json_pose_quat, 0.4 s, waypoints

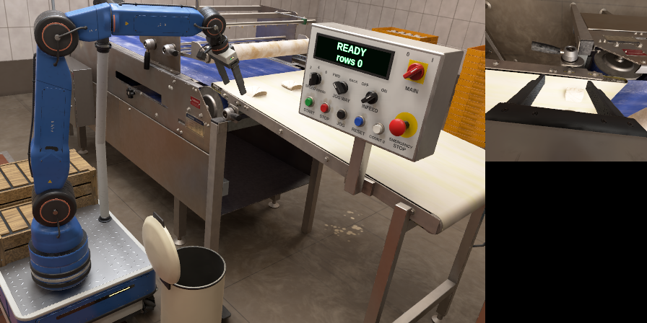R 413 589 971, -3 48 -88, -99 8 8, 104. Camera 1664 -463 1437, -67 60 -43, 64 77 8
{"arm": {"position": [0.413, 0.589, 0.971], "rotation": [0.156, -0.651, 0.717, 0.195], "gripper": 0.104}}

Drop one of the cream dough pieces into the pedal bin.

{"arm": {"position": [0.380, 0.698, 0.991], "rotation": [0.158, -0.644, 0.717, 0.217]}}
